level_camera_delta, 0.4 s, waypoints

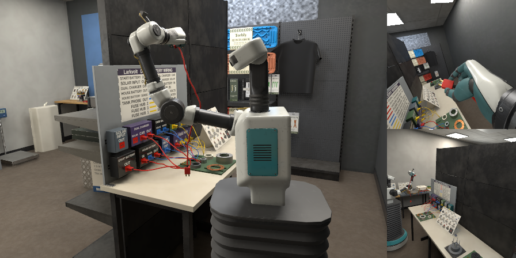R -74 -101 1306, 0 42 91, 88 -44 20, 10, tips 16 28 124, 17 63 125, 7 45 63, -10 43 56, -22 41 51. Base. Camera 1453, 0 21 98, 100 2 0

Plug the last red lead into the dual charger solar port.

R509546502500517501490t503529489i503471487r500500500l501500500 B500500500
